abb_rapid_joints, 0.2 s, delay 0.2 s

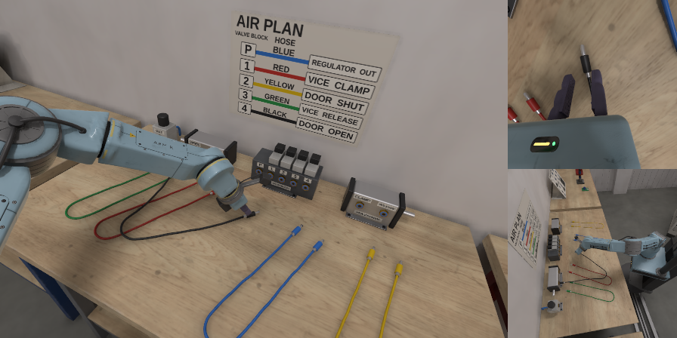R joints -57 61 -58 93 -112 -35 4, 670 195 46, 48 -14 -86, -27 -96 1, 27. Torso joints 480. Base. Camera 325 -167 571, 56 57 -60, 75 -65 8
MoveAbsJ [-56.5,60.7,-57.6,92.5,-111.5,-35.2,4.3], vmax, fine, tool0;
g_MoveTo 27.3;
Set_torso [480.2];
Set_base [0.0,0.0,0.0];

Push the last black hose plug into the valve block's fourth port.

MoveAbsJ [-53.7,63.5,-55.1,89.8,-110.0,-33.5,2.4], vmax, fine, tool0;
Set_base [0.1,-0.2,0.0];
